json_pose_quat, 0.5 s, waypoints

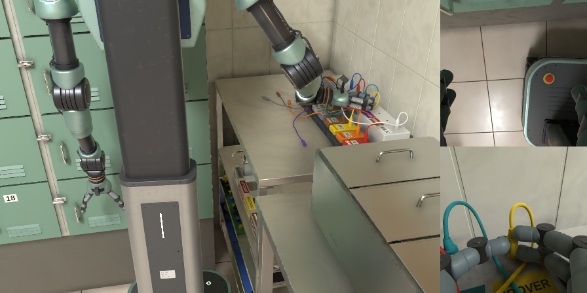R 241 -726 986, -14 -98 -11, -99 14 1, 4, tips 0 -12 130, 12 8 131, -12 10 132. L 215 265 607, 15 3 -99, 0 -100 -3, 126, tips 0 75 145, 12 -74 147, -12 -74 147. Base. Camera -1195 -137 1641, 87 -3 -49, -5 -100 -3
{"right": {"position": [0.241, -0.726, 0.986], "rotation": [0.507, 0.492, -0.560, 0.433], "gripper": 0.004, "thumb": [0.000, -0.012, 0.130], "index": [0.012, 0.008, 0.131], "middle": [-0.012, 0.010, 0.132]}, "left": {"position": [0.215, 0.265, 0.607], "rotation": [0.015, -0.997, 0.002, -0.076], "gripper": 0.126, "thumb": [0.000, 0.075, 0.145], "index": [0.012, -0.074, 0.147], "middle": [-0.012, -0.074, 0.147]}, "base": [0.000, 0.000, 0.000]}

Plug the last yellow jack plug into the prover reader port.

{"right": {"position": [0.238, -0.728, 0.989], "rotation": [0.505, 0.496, -0.563, 0.426], "gripper": 0.000, "thumb": [0.000, 0.005, 0.119], "index": [0.012, -0.005, 0.123], "middle": [-0.012, -0.006, 0.122]}, "left": {"position": [0.216, 0.263, 0.608], "rotation": [0.017, -0.997, 0.003, -0.075]}}
